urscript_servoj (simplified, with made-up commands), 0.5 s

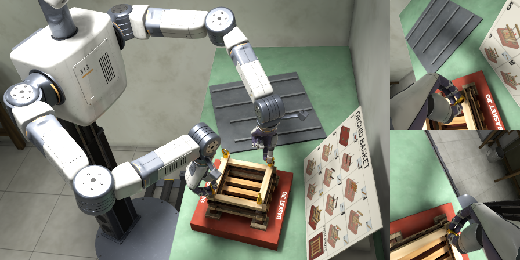R joints 76 22 -91 89 -96 91 20, 521 -53 178, 28 38 -88, -63 -62 -46, 6, tips 15 37 123, 23 58 124, 6 58 124, -10 41 58, -21 40 53. L joints 90 18 -115 62 -77 78 -21, 635 131 178, 16 -44 -88, 44 -77 46, 7, tips 15 -37 124, 23 -61 125, 6 -56 123, -10 -40 58, -21 -40 53. Torso joints 841. Base. Camera 968 -679 1198, -43 57 -70, 86 49 -12
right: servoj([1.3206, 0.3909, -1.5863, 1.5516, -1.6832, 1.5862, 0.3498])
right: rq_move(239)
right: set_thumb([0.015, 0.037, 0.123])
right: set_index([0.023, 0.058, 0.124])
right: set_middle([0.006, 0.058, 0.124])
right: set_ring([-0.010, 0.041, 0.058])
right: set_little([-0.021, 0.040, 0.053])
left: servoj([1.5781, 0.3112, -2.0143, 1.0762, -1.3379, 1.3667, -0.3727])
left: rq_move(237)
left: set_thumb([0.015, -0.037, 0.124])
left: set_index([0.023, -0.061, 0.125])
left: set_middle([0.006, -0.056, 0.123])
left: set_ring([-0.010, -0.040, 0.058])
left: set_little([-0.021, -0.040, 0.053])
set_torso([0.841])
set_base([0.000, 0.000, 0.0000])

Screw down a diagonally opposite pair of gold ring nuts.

right: servoj([1.2446, 0.3981, -1.4912, 1.5749, -1.7048, 1.4758, 1.4287])
right: rq_move(255)
right: set_thumb([0.015, 0.042, 0.121])
right: set_index([0.023, 0.057, 0.124])
right: set_middle([0.006, 0.057, 0.123])
right: set_ring([-0.010, 0.042, 0.056])
right: set_little([-0.021, 0.040, 0.052])
left: servoj([1.5859, 0.3162, -2.0366, 1.0724, -1.4872, 1.2674, -1.4221])
left: rq_move(236)
left: set_thumb([0.016, -0.038, 0.123])
left: set_index([0.023, -0.062, 0.125])
left: set_middle([0.006, -0.059, 0.124])
left: set_ring([-0.010, -0.042, 0.058])
left: set_little([-0.022, -0.041, 0.053])
set_base([0.000, 0.000, 0.0003])
